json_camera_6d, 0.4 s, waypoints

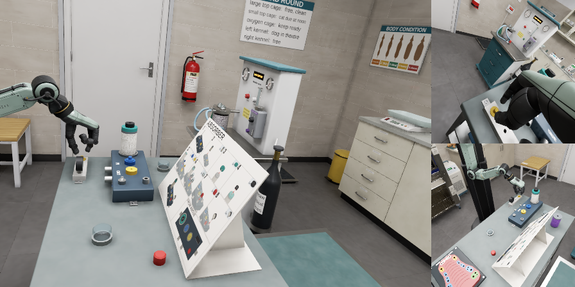R -491 19 1120, -14 93 34, 68 -15 72, 11, tips 19 35 149, 20 78 150, 8 52 89, -13 48 79. Base. Camera 524, 15 -93 -33
{"arm": {"position": [-0.491, 0.019, 1.120], "rotation": [-0.723, -0.331, 0.607, 0.676, -0.154, 0.721], "gripper": 0.011, "thumb": [0.019, 0.035, 0.149], "index": [0.020, 0.078, 0.150], "middle": [0.008, 0.052, 0.089], "ring": [-0.013, 0.048, 0.079]}, "base": [0.000, 0.000, 0.000]}

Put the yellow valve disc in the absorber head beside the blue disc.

{"arm": {"position": [-0.494, 0.042, 1.128], "rotation": [-0.722, -0.331, 0.607, 0.676, -0.155, 0.720], "gripper": 0.011, "thumb": [0.019, 0.035, 0.149], "index": [0.020, 0.078, 0.150], "middle": [0.008, 0.052, 0.089], "ring": [-0.013, 0.049, 0.079]}, "base": [0.000, 0.000, 0.000]}
